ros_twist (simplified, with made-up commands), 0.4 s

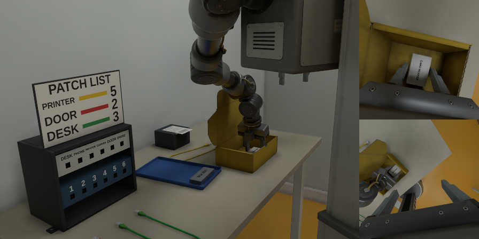R 458 -305 290, 0 0 -100, 0 -100 0, 110. L 481 -143 24, 18 -25 -95, -88 -47 -4, 56. Base. Camera -513 625 501, 88 -39 -27, -42 -91 -4

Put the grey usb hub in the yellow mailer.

right_twist: {linear: {x: 0.000, y: 0.000, z: 0.000}, angular: {x: 0.00, y: 0.00, z: 0.00}}
right_gripper: {position: 0.110}
left_twist: {linear: {x: -0.043, y: 0.043, z: 0.192}, angular: {x: 0.03, y: 0.04, z: 0.02}}
left_gripper: {position: 0.056}
cmd_vel: {linear: {x: 0.000, y: 0.000}, angular: {z: 0.000}}
